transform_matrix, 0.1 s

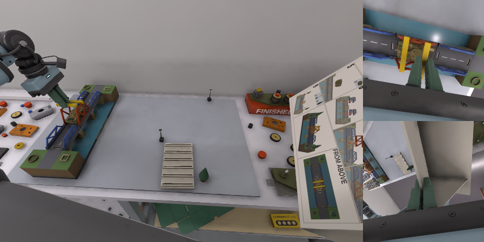R 479 -365 1256, 5 51 -86, -7 -86 -51, 3. L 479 546 1013, 4 -19 -98, -98 -20 0, 8. Base. Head 15 46. Camera 139 21 1403, 67 18 -72, 26 -97 0
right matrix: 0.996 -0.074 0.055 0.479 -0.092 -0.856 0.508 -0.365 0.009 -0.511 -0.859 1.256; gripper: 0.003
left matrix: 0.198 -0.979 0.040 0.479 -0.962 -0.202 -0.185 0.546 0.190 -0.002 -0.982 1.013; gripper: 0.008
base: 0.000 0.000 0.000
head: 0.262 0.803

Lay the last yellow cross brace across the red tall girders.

right matrix: 0.996 -0.074 0.055 0.479 -0.092 -0.854 0.511 -0.365 0.010 -0.514 -0.858 1.256
left matrix: 0.195 -0.980 0.031 0.480 -0.968 -0.198 -0.153 0.544 0.156 0.000 -0.988 1.013; gripper: 0.006
